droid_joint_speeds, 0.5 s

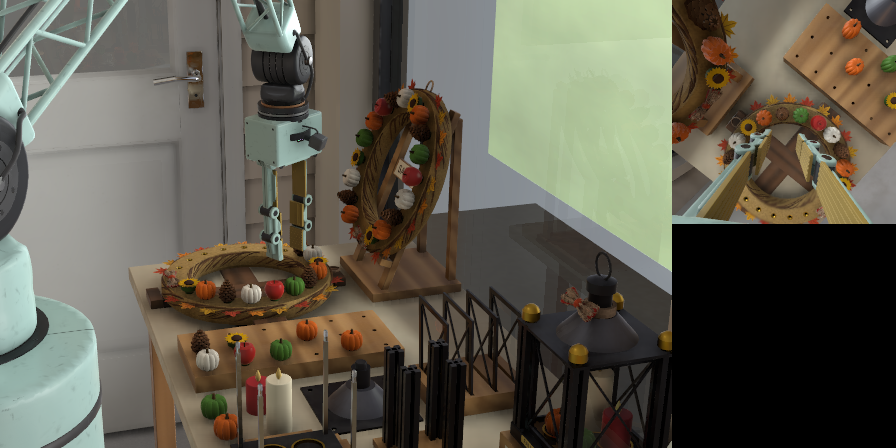R joints 39 58 87 0 34 -70, 724 -557 121, 1 -2 -100, -52 85 -2, 49. Torso joints 283. Base. Camera -1123 -54 858, 89 -29 -35, -31 -95 1

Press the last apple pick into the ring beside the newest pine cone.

[0.06, -0.21, 0.62, 0.00, -0.40, -0.22, 0.72, 0.000, 0.000, 0.000, 0.000]
